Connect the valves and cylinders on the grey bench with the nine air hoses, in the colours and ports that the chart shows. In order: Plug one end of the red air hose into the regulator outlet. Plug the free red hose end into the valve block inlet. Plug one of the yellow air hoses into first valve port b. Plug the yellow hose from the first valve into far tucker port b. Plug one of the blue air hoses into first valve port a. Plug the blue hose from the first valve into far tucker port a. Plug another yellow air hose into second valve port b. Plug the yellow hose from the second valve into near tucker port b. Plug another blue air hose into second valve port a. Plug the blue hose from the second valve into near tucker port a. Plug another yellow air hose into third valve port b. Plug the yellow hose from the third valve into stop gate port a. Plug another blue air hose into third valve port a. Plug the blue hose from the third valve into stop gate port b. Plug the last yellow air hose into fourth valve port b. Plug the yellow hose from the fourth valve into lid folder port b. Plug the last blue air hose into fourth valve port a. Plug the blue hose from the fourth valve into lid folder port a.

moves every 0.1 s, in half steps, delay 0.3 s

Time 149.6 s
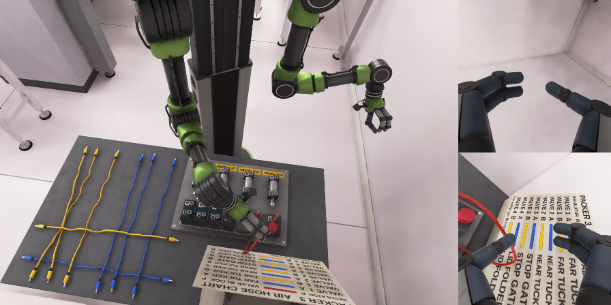C559 R531704304571549450520417448054t500464634i512535635m488535635e464686401 L654707399518547414503588548031t500524629i512476630m488476630e560686445

R516542495496496526500
R517530486
R511518491
hold
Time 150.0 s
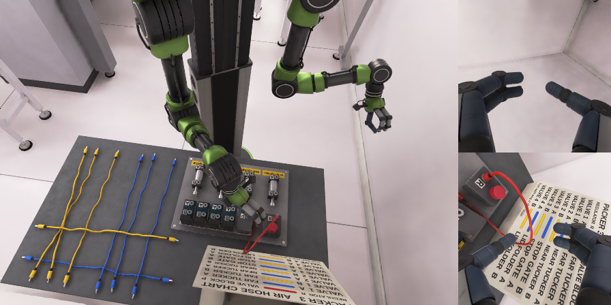C559 R528709311556565449546424454054t500464634i512535635m488535635e464686401 L654707400518547414503588548031t500524629i512476630m488476630e560686445

hold
hold
hold
R510512488
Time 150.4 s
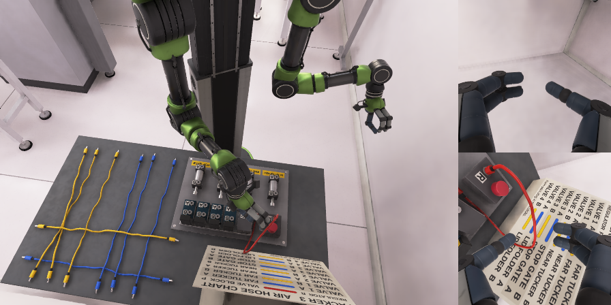C559 R530713309554567450549426454054t500464634i512535635m488535635e465686400 L654707399518547414503588548031t500524629i512476630m488476630e560686445

R522528477
R534542466
R539548464
R539546464
